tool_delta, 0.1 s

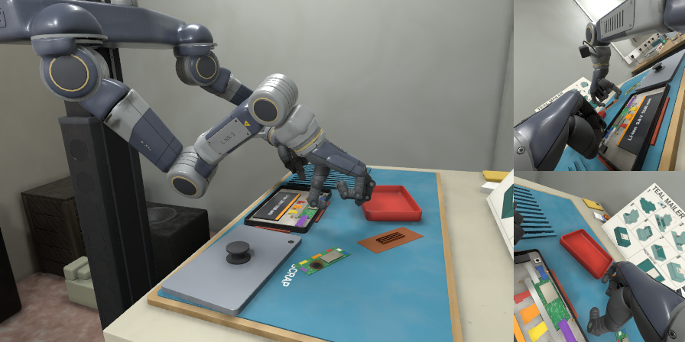R 142 257 610, 3 100 0, 100 -3 6, 33, tips 16 14 110, 15 80 111, 6 43 74, -10 40 66, -21 39 60. L 92 236 755, 28 76 -59, -27 65 71, 0, tips 21 -43 80, 18 -43 123, 6 -44 75, -10 -40 66, -22 -39 60. Base. Camera 1140, -1 28 96, 100 5 0

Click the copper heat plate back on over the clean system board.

R465531502499501478499t500500500i500500500m500500500r500500499l500500500 L485516467498500498500t500499500i500498501m500500500r500500501l500500500 B500500500
